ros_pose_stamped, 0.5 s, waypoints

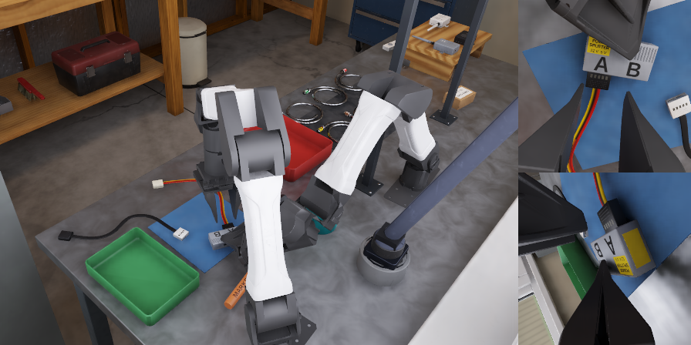R 283 159 27, 75 45 -49, -42 -25 -87, 0. L 311 127 47, -11 9 -99, 53 85 2, 38. Camera -169 696 784, 44 -63 -64, -79 -61 5
right_pose: {position: {x: 0.2825, y: 0.1593, z: 0.0274}, orientation: {x: -0.749, y: 0.428, z: -0.250, w: 0.440}}
right_gripper: {position: 0.0000}
left_pose: {position: {x: 0.3115, y: 0.1266, z: 0.0469}, orientation: {x: -0.277, y: -0.958, z: -0.029, w: 0.066}}
left_gripper: {position: 0.0380}

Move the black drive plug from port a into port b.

left_pose: {position: {x: 0.3116, y: 0.1216, z: 0.0166}, orientation: {x: -0.276, y: -0.958, z: -0.019, w: 0.071}}
